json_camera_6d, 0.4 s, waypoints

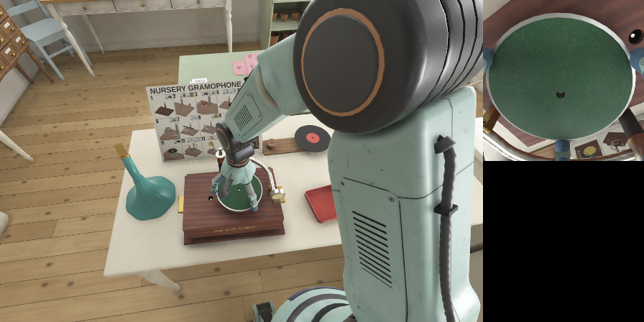R -8 83 700, 1 59 81, -59 -65 48, 136, tips 0 -79 147, 65 36 147, -64 36 148. Base. Head -8 54. Camera 759, 0 -59 -81
{"arm": {"position": [-0.008, 0.083, 0.700], "rotation": [-0.809, 0.477, -0.342, -0.587, -0.652, 0.479], "gripper": 0.136, "thumb": [0.000, -0.079, 0.147], "index": [0.065, 0.036, 0.147], "middle": [-0.064, 0.036, 0.148]}, "base": [0.000, 0.000, 0.000], "head": [-0.142, 0.943]}

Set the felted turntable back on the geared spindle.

{"arm": {"position": [-0.009, 0.090, 0.708], "rotation": [-0.809, 0.477, -0.342, -0.587, -0.652, 0.479], "gripper": 0.121, "thumb": [0.000, -0.058, 0.151], "index": [0.033, 0.019, 0.150], "middle": [-0.032, 0.019, 0.151]}, "base": [0.000, 0.000, 0.000], "head": [-0.144, 0.943]}
